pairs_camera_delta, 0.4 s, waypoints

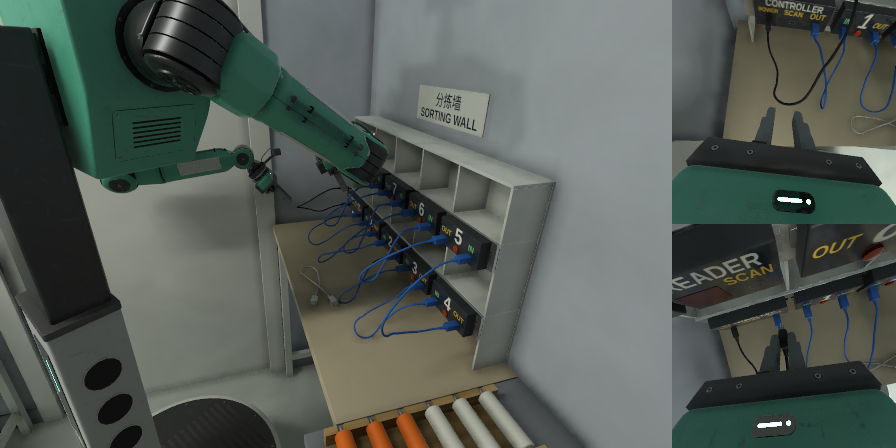R 25 -125 1213, 44 78 44, 18 40 -90, 12. L -170 -86 1270, 65 64 41, 16 41 -90, 26. Base. Camera 605, 1 -91 -42

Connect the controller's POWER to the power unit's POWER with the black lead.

R: position x=-30 y=-72 z=+60 rotation rx=+1.4 ry=-1.5 rz=-6.3 grip=-12 | L: position x=+32 y=+40 z=-68 rotation rx=-0.1 ry=+11.8 rz=+6.4 | base forward=+0 left=+0 turn_left=+0.0
